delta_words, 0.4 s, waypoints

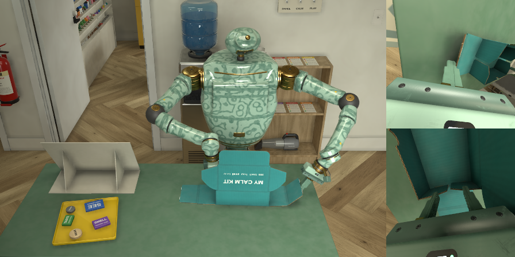R 79 1133 1513, 14 99 -1, -5 0 -100, 55. L 468 1170 1488, -54 84 -4, -84 -54 7, 0. Base. Camera 2002, -1 49 87, 100 3 0

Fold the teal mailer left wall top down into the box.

R left 2 down 9 tipaway 1 open 1 L left 57 up 41 away 5 tipnear 3 ccw 2 tipleft 5 open 46 B500500500
